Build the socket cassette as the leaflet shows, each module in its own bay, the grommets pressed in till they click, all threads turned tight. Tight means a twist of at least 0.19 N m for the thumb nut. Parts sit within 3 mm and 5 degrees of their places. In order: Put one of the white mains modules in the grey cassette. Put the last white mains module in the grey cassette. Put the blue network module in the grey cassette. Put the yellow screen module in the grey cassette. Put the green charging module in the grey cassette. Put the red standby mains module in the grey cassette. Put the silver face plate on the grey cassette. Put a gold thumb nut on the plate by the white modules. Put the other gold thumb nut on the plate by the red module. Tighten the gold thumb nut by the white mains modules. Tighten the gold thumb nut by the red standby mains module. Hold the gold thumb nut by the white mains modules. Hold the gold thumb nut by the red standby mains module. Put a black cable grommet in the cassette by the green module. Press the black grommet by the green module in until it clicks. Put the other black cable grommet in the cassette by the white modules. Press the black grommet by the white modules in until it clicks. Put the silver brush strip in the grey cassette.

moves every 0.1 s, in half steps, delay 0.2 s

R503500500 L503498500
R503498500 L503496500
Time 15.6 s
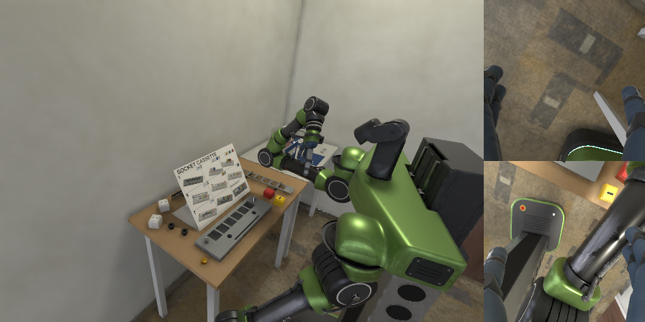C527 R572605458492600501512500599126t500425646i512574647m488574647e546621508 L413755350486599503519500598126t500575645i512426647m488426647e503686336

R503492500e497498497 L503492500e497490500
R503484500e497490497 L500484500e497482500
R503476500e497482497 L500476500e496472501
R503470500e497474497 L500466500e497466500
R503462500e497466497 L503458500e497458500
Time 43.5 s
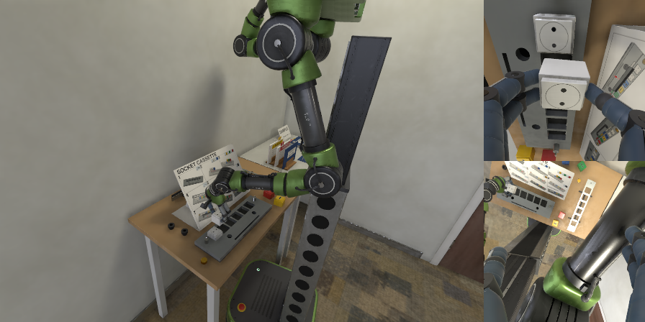C527 R532482526492600501514500599126t500425646i512574647m488574647e507499576 L486666442511599510421502562043t500529644i512469646m488469646e566579389

L502528499
L502516499
hold
L502500499
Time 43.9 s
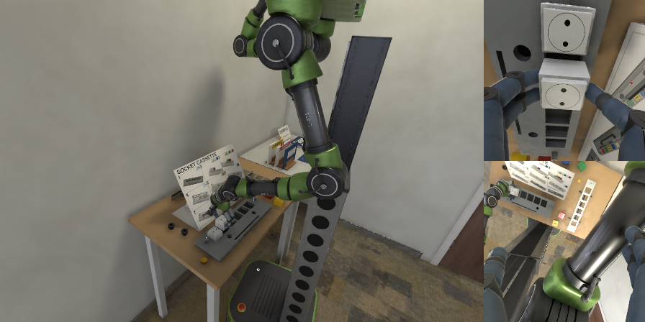C527 R532482526492600501514500599126t500425646i512574647m488574647e507499576 L489673442508599513419499559043t500529644i512469646m488469646e566579387

hold
hold
hold
hold
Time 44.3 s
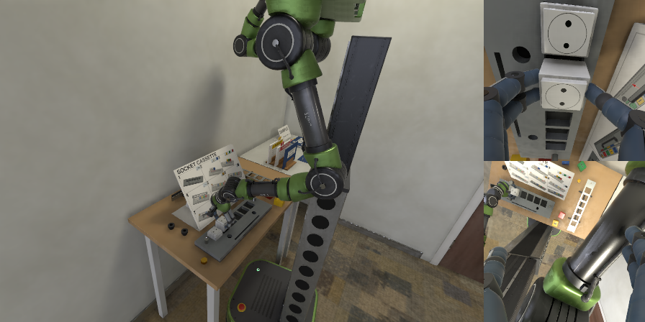C527 R532482526492600501514500599126t500425646i512574647m488574647e507499576 L489674442508599513419499559043t500529644i512469646m488469646e566579387

hold
L502500499
Lt500472490
hold
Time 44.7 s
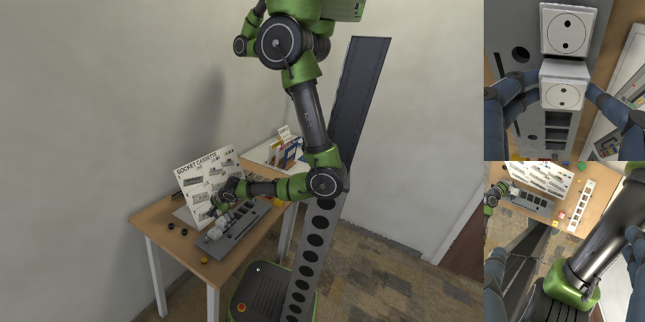C527 R532482526492600501514500599126t500425646i512574647m488574647e507499576 L489674442508599513419499559043t500529644i512469646m488469646e566579387

hold
L499500498
hold
L501502497502500499500
L503504496
L502508495
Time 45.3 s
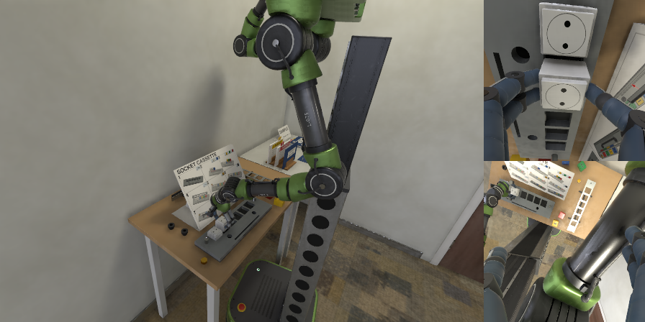C527 R532482526492600501514500599126t500425646i512574647m488574647e507499576 L489674442508599513419499559044t500529644i512469646m488469646e566579387

L501510497
L501512497
L501512497
L501512497
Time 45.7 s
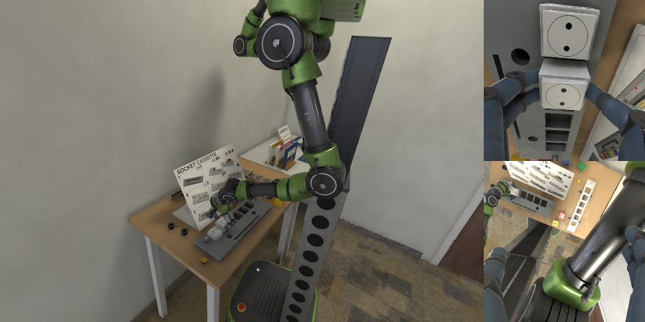C527 R532482526492600501514500599126t500425646i512574647m488574647e507499576 L489675442509599513419499559044t500529644i512469646m488469646e565579388

L501512497
L500510500
L502510499
L502510499
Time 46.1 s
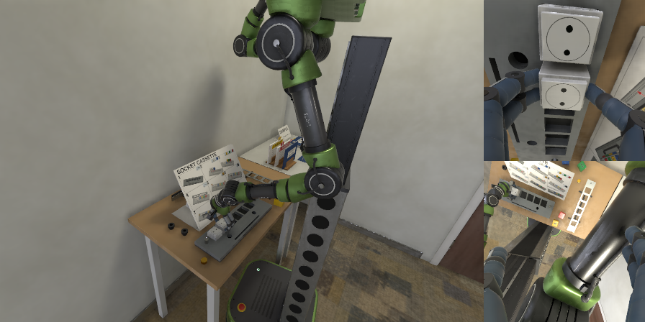C527 R532482526492600501514500599126t500425646i512574647m488574647e507499576 L489677442509599513419499559044t500529644i512469646m488469646e565580389

L501512497
L501510497
hold
hold
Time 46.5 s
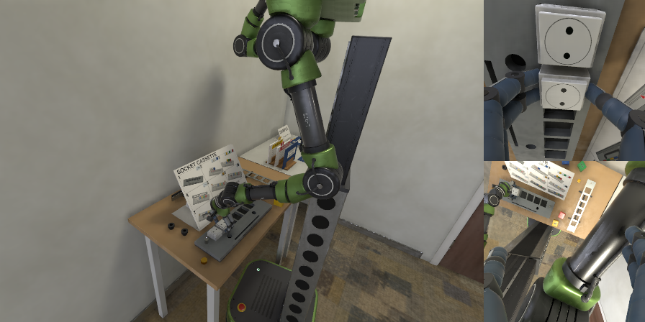C527 R532482526492600501514500599126t500425646i512574647m488574647e507499576 L489679442509599513419499559044t500529644i512469646m488469646e564580389

hold
hold
L501500497
hold
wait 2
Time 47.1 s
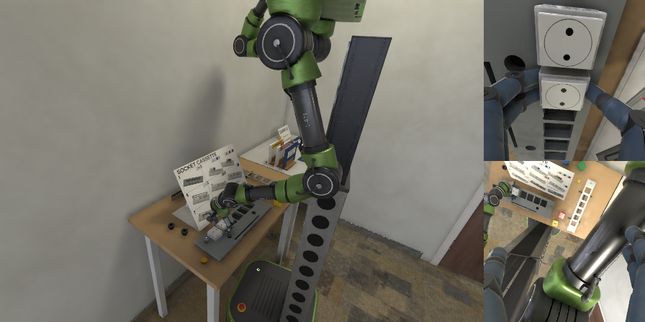C527 R532482526492600501514500599126t500425646i512574647m488574647e507499576 L489680442509599513419499559044t500529644i512469646m488469646e564580389

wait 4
Lt500473492i500526492m500526492
Lt500487497i500513497m500513497
Lt500500499i500500501m500500501
Lt500501500i500498500m500498500
Lt500502500i500497500m500497500
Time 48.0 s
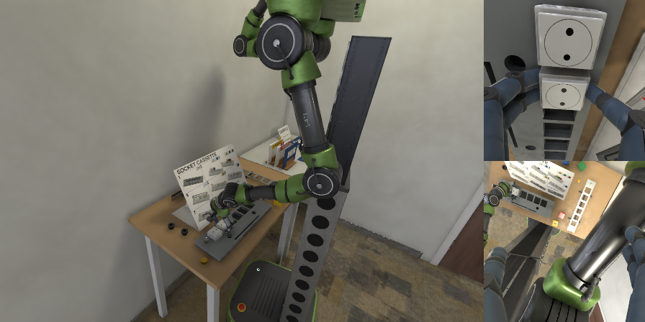C527 R532482526492600501514500599126t500425646i512574647m488574647e507499576 L489679442509599513419499559044t500530644i512469646m488469646e564580389

Lt500503500i500496500m500496500
Lt500507501i500494500m500494500
L502500499t500507501i500493500m500495500
Li500493500m500497500
Li500494501
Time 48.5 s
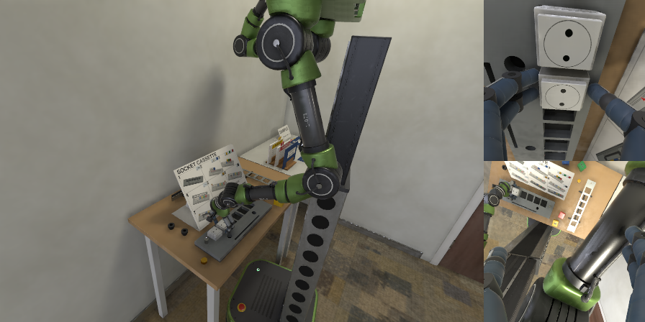C527 R532482526492600501514500599126t500425646i512574647m488574647e507499576 L489679442509599513419499559055t500536645i512465646m488463647e564580390

Rt500501500i500499500m500499500 Li500495500
R494504496496500500500t500509500i500491500m500491500 L502490499t500501500
R477512493487502500500t500512500i500488500m500488500 L502476499i500497500
R451526490473504499500t500511500i500489500m500489500 L500446500i500501500
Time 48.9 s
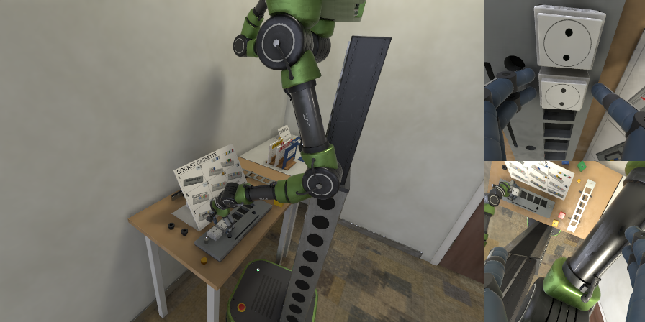C527 R532482526492600501514500599126t500426646i512573647m488573647e507499576 L489679442509599513419499559062t500539645i512459646m488461647e564580389

R425544486458506500500t500510499i500490499m500490499 L499416498i500503500
R406562484449508499500t500511500i500489500m500489500 L494394501i500504500
R398578484445510501500t500511500i500489500m500489500 L487386500501498502500
R398590486449512504500t500512500i500488500m500488500 L463402502502496508500
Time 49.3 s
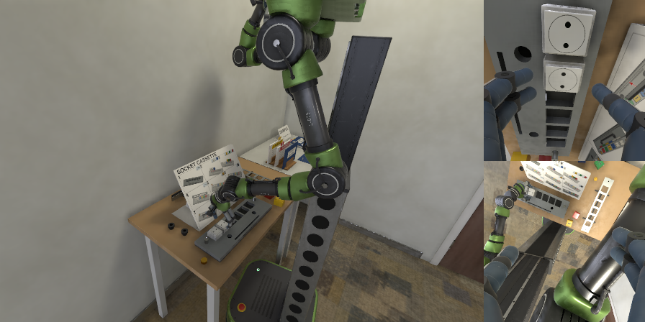C527 R523487524493598484516517597101t500440646i512558647m488558647e506511574 L489670442508599513419499559063t500540645i512459646m488461647e567578388

R403600486454514506500t500511500i500489500m500489500 L436430501504494514500
R412608486459516506500t500503500i500498500m500498500 L407460504505492520500
R418614485464518508500t500515498i500489499m500489499 L386482502505492524500
R427622485468518508500t500502500i500498500m500498500 L375494497504490527500
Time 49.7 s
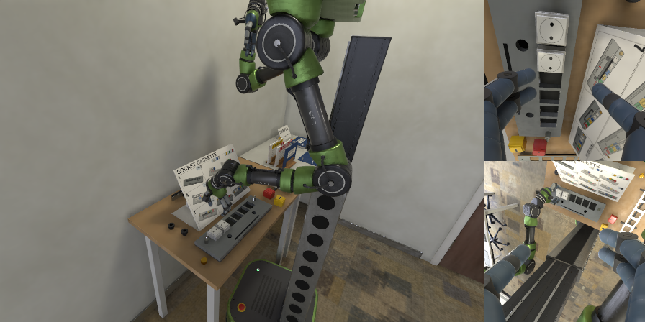C527 R506502522490589456522545587074t500454646i512545647m488545647e513542564 L481654442503599515418494557062t500540645i512461646m488461647e570577388

R434626487474520510500t500515498i500488499m500488499 L370496490503488530500
R441630488480520509500t500497500i500501500m500501500 L370494481503488530500
R447630490485520511500t500497500i500501500m500501500 L372490476501486530500
R450632492492520511500 L374486466498486529500
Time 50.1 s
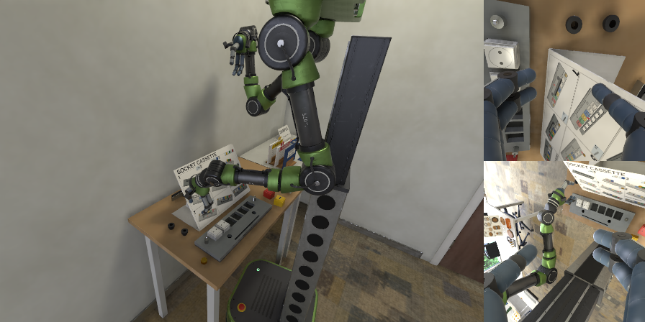C527 R492523519481579442528561574057t500463645i512538646m488538646e528568548 L459653442487598517417480551062t500540645i512461646m488461647e563582397

R454634497495520509500 L375482459496486530500
R454634501499518507500 L378480451496486529500
R456634505503518505500 L382478445496484529500
R456632510508516503500 L392480442495484527500
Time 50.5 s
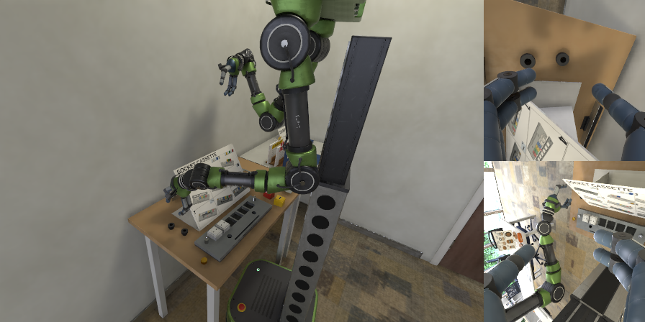C527 R483545518470574440533567567065t500458645i512541646m488541646e545582532 L437650437469594515417466545062t500540645i512461646m488461647e553586403

R458632515512516501500 L403488444494486525500
R460632519515514500500 L426498455496490520500
R463632520516512497500 L453508469497492512500
R464632523517510494500 L476510482
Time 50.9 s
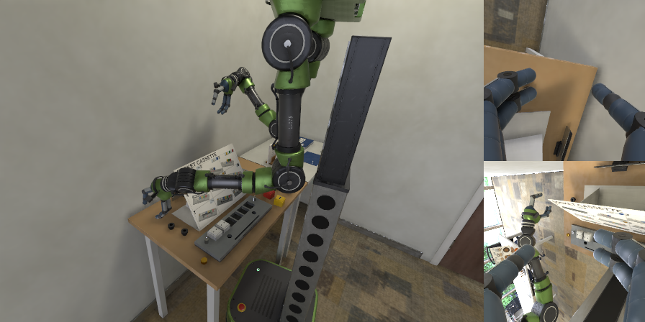C527 R475568520464576446538565566065t500458645i512541646m488541646e557588521 L418648427455589509420455539062t500540645i512461646m488461647e543588407

R467632524519508493500
R470634525520506491500 L498502496499500503500
R472634526524504489500 L502500499
R475634527525502486500
